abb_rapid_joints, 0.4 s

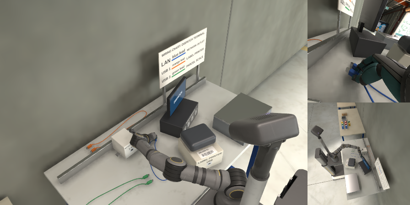R joints -43 75 -62 65 12 57 125, 630 -33 31, 44 -19 -88, -29 -96 6, 8, tips 12 30 104, 17 51 105, 4 50 105. Torso joints 553. Base. Camera -195 674 1219, 57 -52 -64, -70 -71 -4
MoveAbsJ [-42.6,75.2,-61.7,65.1,12.1,57.2,124.5], vmax, fine, tool0;
g_MoveTo 7.6;
Set_thumb [12.3,30.2,104.2];
Set_index [17.4,51.1,105.1];
Set_middle [3.6,49.7,105.3];
Set_torso [553.0];
Set_base [0.0,0.0,0.0];

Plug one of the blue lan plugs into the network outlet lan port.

MoveAbsJ [-37.8,56.1,-52.1,75.9,22.7,51.8,111.5], vmax, fine, tool0;
g_MoveTo 0.0;
Set_thumb [14.4,47.9,97.8];
Set_index [17.0,39.7,101.2];
Set_middle [3.4,42.6,102.1];
